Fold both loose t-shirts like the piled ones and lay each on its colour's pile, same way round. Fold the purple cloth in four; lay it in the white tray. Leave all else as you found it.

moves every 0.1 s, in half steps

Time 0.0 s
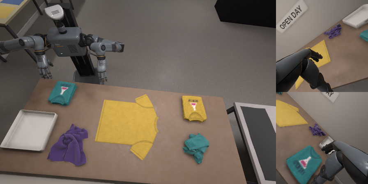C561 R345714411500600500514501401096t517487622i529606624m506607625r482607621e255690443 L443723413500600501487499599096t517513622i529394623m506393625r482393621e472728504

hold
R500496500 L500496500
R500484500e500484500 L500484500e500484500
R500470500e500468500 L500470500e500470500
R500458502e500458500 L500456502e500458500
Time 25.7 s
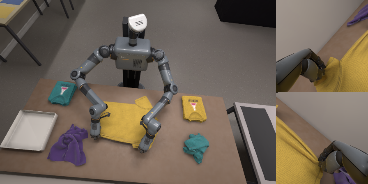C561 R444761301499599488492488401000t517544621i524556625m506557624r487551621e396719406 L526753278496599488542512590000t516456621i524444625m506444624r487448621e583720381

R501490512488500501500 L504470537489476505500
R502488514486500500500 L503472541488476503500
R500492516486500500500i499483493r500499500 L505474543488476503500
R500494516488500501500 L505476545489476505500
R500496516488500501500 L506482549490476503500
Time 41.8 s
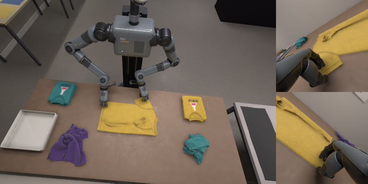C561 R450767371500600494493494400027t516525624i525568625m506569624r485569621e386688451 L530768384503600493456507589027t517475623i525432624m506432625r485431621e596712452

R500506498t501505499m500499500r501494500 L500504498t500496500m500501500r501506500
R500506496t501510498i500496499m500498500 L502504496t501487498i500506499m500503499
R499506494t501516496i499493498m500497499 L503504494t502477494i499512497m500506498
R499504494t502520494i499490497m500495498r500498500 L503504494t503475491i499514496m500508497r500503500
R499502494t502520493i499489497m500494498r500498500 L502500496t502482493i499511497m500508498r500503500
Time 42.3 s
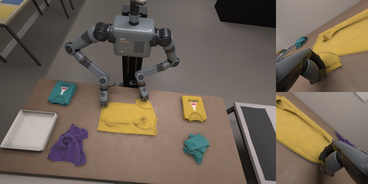C561 R450767370500600494492494400006t518540620i525560623m506564623r486563621e386688450 L530769383503600494455507589000t518457619i525442622m506438623r486437621e596712452

Rt502514494i499491497m500494498r500498500 L502500496i499508498m500506499r500504500
R500500498t501512495i499491497m500495499r500498500 Lt501491497i499509497
R500500496t502512495i499490497m500496499r500498500 L500500496t501491497i499510497m500504500r500504500
R501500494t502513494i499489497m500495499r500498500 L502500496m500504499
R501500494r500498500 L502500496i499510497m500505499r500503500
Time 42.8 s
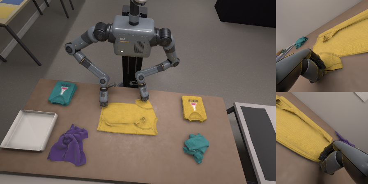C561 R450767369500600494492494400000t518544620i525559623m506560623r486559621e386689450 L531768382503600494455507589000t517455619i524443623m506442623r487443621e597712451

R500500496t502515494i499488496m500495499r500498500 L502500496r500503500
R498500496i499488496m500495499r500498500 L502500496t502488495i499510496m500505498
Rt502516493i499487496r500498500 L502502496t502487495i499510496m500506498r500502500
Rt502517492i499486495m500494498r500498500
R500502498r500498500 L500502498t502488495i499509497
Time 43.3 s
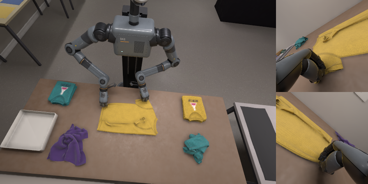C561 R450767368499600493492493400000t518544620i525559624m506558623r487556621e386689449 L531768381503600494455507589000t517455620i524445623m506443624r487446621e597712451

Rm500494498r500498500 Lt503486494i499510496r500501500
Ri499486495m500494498 Lt503484492i499512495m500507497
Rt502518492 Lt503483492r500501500
Lm500508497r500501500
Ri499485494m500493497r500499500
Rt503519491 Li499510496
Lr500501500
Lm500508497
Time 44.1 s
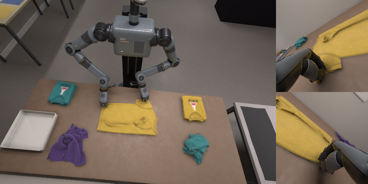C561 R450767368500600493492493401000t518544621i525558624m506558624r487554621e386689449 L531768381503600493455507589000t517454620i524446623m506444624r487448621e597712451

Li499512495
hold
Lt503483492
L500500500m500508497r500501500
R500498498502500500500 L500490496502502500500
R500492498506500499500 L501476490506506503500e512494487
R499484494510500499500 L502462482509510505500m500509496e516492480
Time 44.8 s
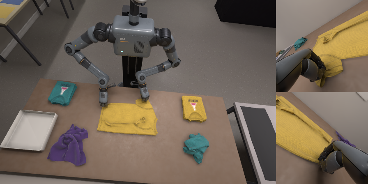C561 R450766368500600497492497400000t518544621i525559624m506557624r487554621e386688449 L531765380502600496458504591000t517454620i524447623m506444625r487449621e598712450

R499480490512502499500 L503454478511512505500e515492478
R499480488514500500500 L501452474511512505500i499513495e511492477
R499482488514500500500 L501456472513512506500e507494473
R499484488514500500500 L500462470514516504500
R498486486516500500500 L498466466516518504500t503483492i499513494r500501500
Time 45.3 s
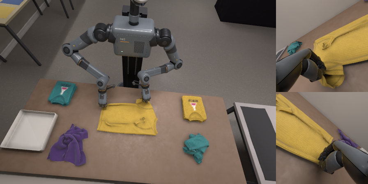C561 R450762365501600509492509401000t518544621i525559624m506557623r487554621e385685442 L531754373498600509470491595000t517454620i524447624m506444625r487449621e601710443

R498486484516500498500 L498468462516520504500
R498486482516500498500 L499470458516522504500
R498488480516500500500 L499472454516522502500
R498488480518500500500 L498474451516522502500t504482492
R499490478518500498500 L496478451516520502500
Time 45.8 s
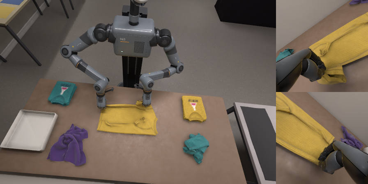C561 R449758361502597525493526404000t518544621i525558624m506557623r487554621e385683434 L531746361499597525489475596000t517453620i524447624m506444625r487450621e600708430

R499492478516500498500 L496482449518520504500m500510496
R499494478516500500500 L498486449518522504500i499514494e493484443
R499496478516500500500 L498492449516522502500r500501500
R499498476516500500500 L496498447514518500500t504481491
R499500476516500498500 L494502447516516500500m500510495
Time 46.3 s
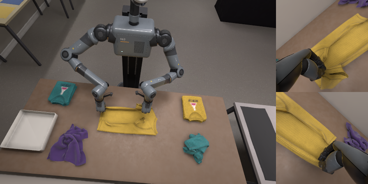C561 R449757355503592540493540409000t518544621i525558624m506557623r487554621e388683425 L530744348504592540506460591000t516453621i524446624m506444626r487451621e596705414

R497502473516502498500e517496462 L494508445516516500500
R497502471516500500500 L494512445516516498500m500511495
R497502471516500500500 L492516445514516498500
R499504474516500498500 L492518447514516498500
R499504476516500498500 L494520451514514498500i499515493r500501500
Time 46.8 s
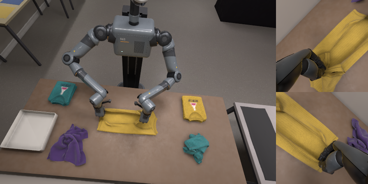C561 R448758348505584554494554416000t518544621i525558624m506557623r487554621e393683415 L529747333512584553518446582000t516453621i524446624m506444626r487451621e586700399

R498506480516500500500 L493522455514514498500
R498508482512500499500 L495528459512514497500
R498512482510500499500 L495534461508514497500
R500514484510500499500 L494542465508514497500
R500516486510500499500 L494546469508512497500
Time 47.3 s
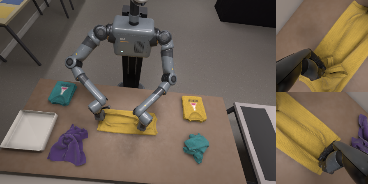C561 R448761344505577564494564423000t518544621i525558624m506557623r487554621e399684408 L528756323522577560526436572000t516453621i524446624m506445626r487452621e573694388

R499514488508500501500 L497540475506510499500
R499510492506500501500 L498530484504508498500
R500506498
L500504500
hold
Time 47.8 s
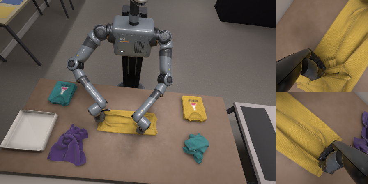C561 R448763343505574567494567426000t518544621i525558624m506557623r487554621e403685405 L528761320525575562528433569000t516453621i524446624m506445626r487452621e565691384

R500498500500500500500 L500500500
hold
hold
hold
hold
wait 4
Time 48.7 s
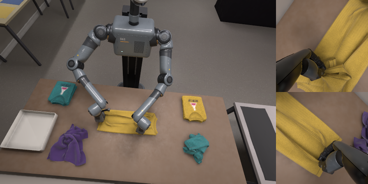C561 R448763343505574567494567426000t518544621i525558624m506557623r487554621e403685405 L527761320525575561528434569000t516452620i524446624m506445626r487452621e565691384

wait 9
R500500500 L499500494498502502500
R500502498 L498500486496504502500
R500502496 L495500477492504503500
R500502496 L493500473489504505500
R500504496 L494500469489506505500
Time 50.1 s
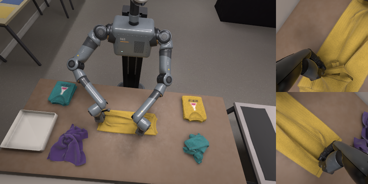C561 R448763342505574567494567426000t518544621i525558624m506557623r487554621e403685404 L527761315525578557532438571000t516452620i524446624m506445626r487452621e563690383

R500504496 L493500471489506505500
L495500475489504505500
R498500498 L498500484492504503500
L499500492
R500500500
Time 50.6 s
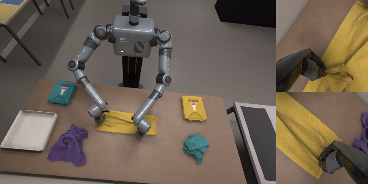C561 R448764341505574567494567426000t518544621i525558624m506557623r487554621e404685404 L526761309525583550537444574000t516452620i524446624m506445626r487452621e561688382

hold
hold
hold
L500500500
hold
hold
R500500500
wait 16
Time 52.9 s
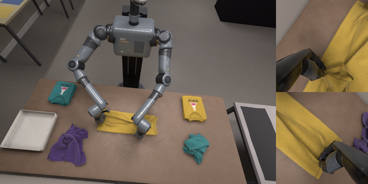C561 R448764341505574567494567426000t518544621i525558624m506557623r487554621e404685404 L525761309525583550537444574000t515452620i524446624m506449624r487452621e561688382

Li499515493
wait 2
Lr500496500
hold
Lr500497500
Lt504484492i499514494m500506497
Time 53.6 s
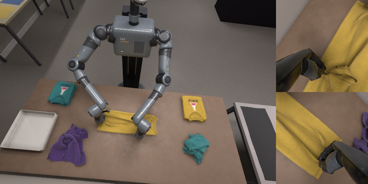C561 R448764341505574567494567426000t518544621i525558624m506557623r487554621e404685404 L525761309525583550537444574000t516452620i524446624m506449624r487448621e561688382

Rt502518492 Lt503490495i499510496m500504498
R500500500496500500500t502514494i499488495m500496498 L500500500498498502500t502494496i499508497m500502498r500499500
R500498500490500501500t502513495i499488496m500496499 L500498498494498503500t501503500i500502499m500498500r500497500
R500496500482500502500t501509497i499490497m500497499r500501500 L502496498487496505500t500514502i501494501m500491501r499493500
R500496500478500501500t500499500i500496499m500499500r500504500 L502496498483496508500m500493501r500495500
R500496500474500501500t499489502i500503500m500505501r499508500 L502498498483494508500t499515502i501491501m500491501r499492500
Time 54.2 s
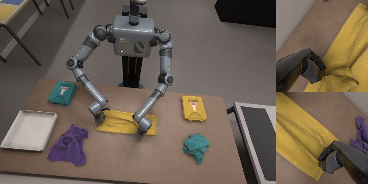C561 R448764341505582558494558419000t518544621i525558625m506557624r487555621e400685408 L525761308521588543537452579004t516462622i525442625m506442625r487443621e567692385

R500496498474500501500t499491502i500501500m500502501r500504500 L500496496483494508500t500506501i500496500m500496500r500496500
R500498498473500503500t499486502i501507501m500507501r499507500 L499498494483494508500t500507501i501494500m500494500r499493500
R498500498473500503500t500495501i500502500m500502500r500502500 L499498494481494508500t501503501i500498500m500497500r500497500
R500500498472500501500t500493500i501506500m500506500r499507500 L498498496481494508500t500505501i500496500m500495500r500495500
R500500498472500501500t501500500i500501500m500501500r500501500 L500498496479494508500t500502500i500499500m500498500r500498500
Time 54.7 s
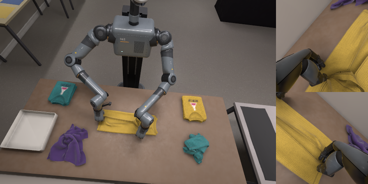C561 R447763339503593537493538408016t517530624i525562625m506563625r486563621e395686416 L524761307513594530536467587020t516472623i525435625m506435625r486436621e574697391

R500500498470500502500t500495500i500505500m500505500r500505500e484504530 L499498492479496510500t500503500i500497500m500497500r500496500
R498502498470500502500t500499500i500501500m500501500r500501500 L499496490479494510500t501500500i500499499m500500499r500499500e526512521
R500502496470500502500t500496500i500504500m500504500r500504500 L499496490477494509500t501502500i500497499m500498499r500497500
R501502494470500502500t500499500i500501500m500501500r500501500 L499496492477494507500i500499500m500499500r500499500
R501502492472500501500t500496500i500503500m500503500r500503500 L498496496479494508500t500502500i500498500m500497500r500498500
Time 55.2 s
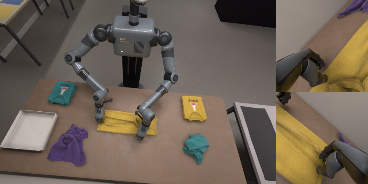C561 R447764337500600507492507401025t517526624i525568625m506568625r486568621e392689424 L524760304503600509534491594027t517475623i525431624m506432624r485431621e580701397

R499502488474500501500 L498494498481494506500
R499502478482500500500t500498500 L500488502490492503500i500499500
R498502468492500501500 L499480506496492502500r500499500
R496500461496500502500 L501476510500492500500
R498500464496500500500 L502476514500492500500
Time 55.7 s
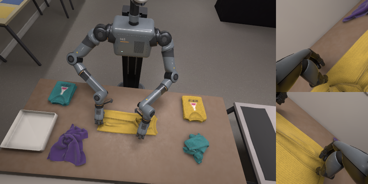C561 R447764329499600493492493401030t517524624i526570625m506570625r485570621e395693425 L523756304500600500527500596029t517476623i526430625m506430624r485430621e582704401

R497494471 L502474518
R498486482498500500500 L501476522500498500500
R495474487 L501478526
R495464491e489478491 L503482529
R497464494 L503484527
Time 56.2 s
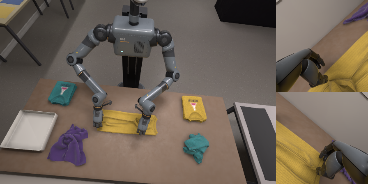C561 R446759324500600492492492401030t517524624i526570625m506570625r485570621e394691422 L523750310500600499525501597029t517476623i526430625m506430624r485430621e586705405

R496472498 L501490522
R498484500 L501494512
R498492500
hold
hold
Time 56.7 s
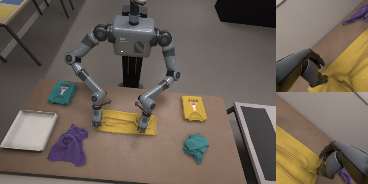C561 R445755324500600492492492401030t517524624i526570625m506570625r485570621e393688422 L523749314500600500525500597029t517476623i526430625m506430624r485430621e588705407

L494500517504494500500
L485500539506488499500
L477500558510482499500
L474502569514476500500
L474506569516472500500
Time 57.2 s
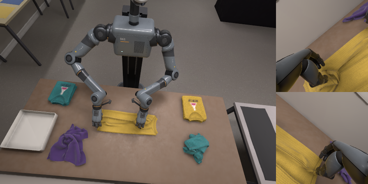C561 R445755324500600492492492401030t517524624i526570625m506570625r485570621e393688422 L519749325499600507512494599029t517476623i526430625m506430624r485430621e585709412

L477510562516472498500e476518513
L480512552516474498500
L483516544516474500500
L488524535514476500500
L491534529512480499500
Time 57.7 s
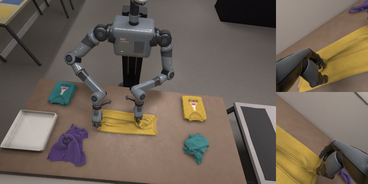C561 R445755324500600492492492401030t517524624i526570625m506570625r485570621e393689422 L514753339497598519488480597029t517476623i526430625m506430624r485430621e579714416

L493542521512482501500
L494542513510484501500
L500528496
L504512480
L508502467
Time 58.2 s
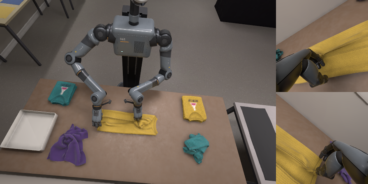C561 R445755324500600492492492401030t517524624i526570625m506570625r485570621e393689422 L514761340494597525478474594029t517476623i526430625m506430624r485430621e575715417

L511500459
L512500453
L512500453
L509500455
L507500455
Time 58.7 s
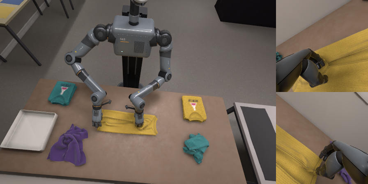C561 R445755324499600492492492401030t517524624i526570625m506570625r485570621e393689422 L516761328494597525478474594029t517476623i526430625m506430624r485430621e572712409

L507500455
L509500457
L510500465e499486476
L513498475
L518490486496506500500
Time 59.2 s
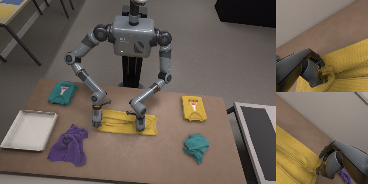C561 R445755324500600492492492401030t517524624i526570625m506570625r485570621e393689422 L519761318494597525477474594029t517476623i526430625m506430624r485430621e571708403

L521478496492512499500
L524460503490514499500
L528450505490514499500
L524452505492512499500
L517464506494508499500
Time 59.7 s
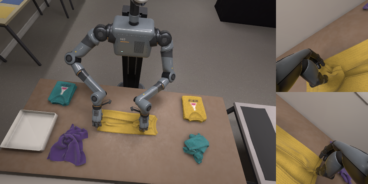C561 R446755324500600492492492401030t517524624i526570625m506570625r485570621e393689422 L525751318498598518489482598029t517476623i526430625m506430624r485430621e579708405

L510480503
L504492500500502500500
hold
hold
R511486505500502500500 L502490500498506500500
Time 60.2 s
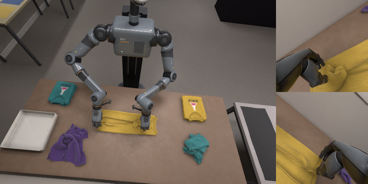C561 R445755324500600492492492401030t517524624i526570625m506570625r485570621e393689422 L526749318498599517491483598029t517476623i526430625m506430624r485430621e581708406

R523470511500504500500 L504480500498514500500
R536452516500506500500 L508466501498522502500m500501500
R546442520502508500500 L512458501498528502500m500499500r500501500
R552438520502508500500e509496479 L512456499496530502500m500501500
R552442522502510500500t500501500i500499500m500499500r500499500e513498477 L512460499496530504500m500499500
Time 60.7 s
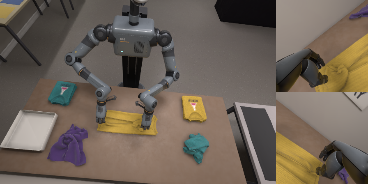C561 R455742328499600492486492401030t517524624i526570625m506570625r485570621e394688420 L528740318501599515511485598030t517476623i526430625m506430624r485430621e586705405

R552452522502510498500e519504476 L512466499496530504500t500496500i500502500m500501500
R552462522502508498500 L512472501498530502500t500499500i500501500
R550476522504508500500 L512480501498530502500t500497500i500502500
R550486520502508500500 L510486499496530504500t500502500i500499500
R552492522502508500500 L510494499496530504500i500499500
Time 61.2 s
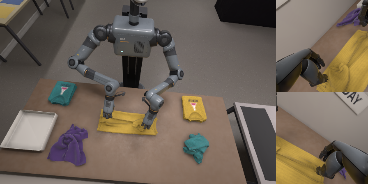C561 R469734334499600494478494403028t517524624i526569625m506569625r485569621e400691414 L532734318502599512539489591026t517474623i525432625m506431624r485431621e593701406

R552492522502508500500 L512494499498530502500i500499500
R550494522502510500500 L512494501498530502500e523480497
R550496522502510498500 L512494499496530502500
R552494522502508498500 L512494499496530504500
R552494522502508500500e543512477 L510494499498530504500
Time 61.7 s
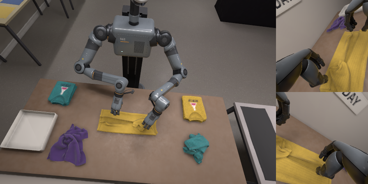C561 R483732340500600496470496405028t517524624i526569625m506569625r485569621e411697409 L535732318503600508563492577029t517476623i526431625m506431624r485431621e599697405

R550496522502510500500 L510494499498530502500
R550498522502510500500 L512496501496530502500
R550498522502508500500 L512496501496530502500
R550496522502508498500 L512498501496530502500
R550498522502508498500 L512496499498530504500
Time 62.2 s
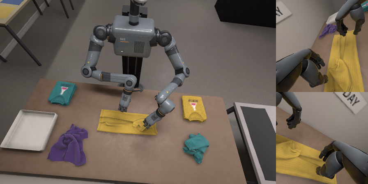C561 R496731345500600497462498408028t517524624i526569625m506569625r485569621e424701404 L538731317503600504583496556029t517476623i526431625m506431624r485431621e601693404

R550498522502508500500 L510498499498530504500
R550498522502510500500e552506486 L510498499498530502500
R552498522502510500500e552504486 L512498499496530502500
R552498522502508498500 L512498499496530502500
R550498520502508498500e549502492 L512500501498528502500
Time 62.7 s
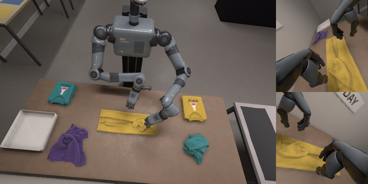C561 R510730351500600499454499411028t517524624i525569625m506569625r485569621e438703401 L541731317501600501595499531029t517476623i526431625m506431624r485431621e602690402

R542500517502506498500e529478473 L508498501498524502500
R529500513502504500500e509458457 L506500501498518502500
Re500466466
R500500502500502500500
hold
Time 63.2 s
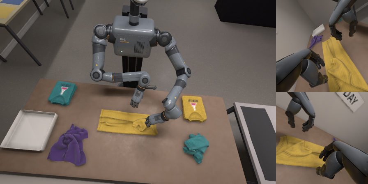C561 R517730354500600500450500413028t517524624i525569625m506569625r485569621e441697394 L543731317499600500598501518029t517476623i526431625m506431624r485431621e601689400

hold
hold
B500500503
R500500498 B501500510
B501500518
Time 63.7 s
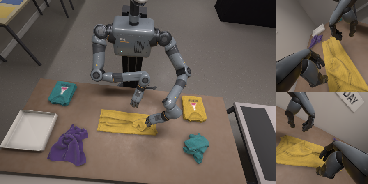C561 R517730354500600500451500413028t517524624i525569625m506569625r485569621e442697394 L544730317500600500598500519029t517476623i526431625m506431624r485431621e602689401

B501500526
R504500502 L504500500 B501500532
B502500538
B502500543
B503500549
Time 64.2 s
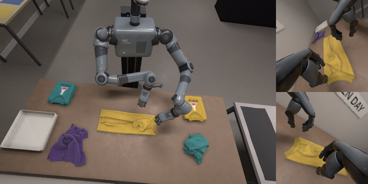C561 R532730356500600500462500407028t517524624i525569625m506569625r485569621e452697386 L562730323500600500595500531029t517476623i526431625m506431624r485431621e609689413

B503500555
R502498500 B503500561
L502500502 B503500565
B504500570
L502498502 B504500574
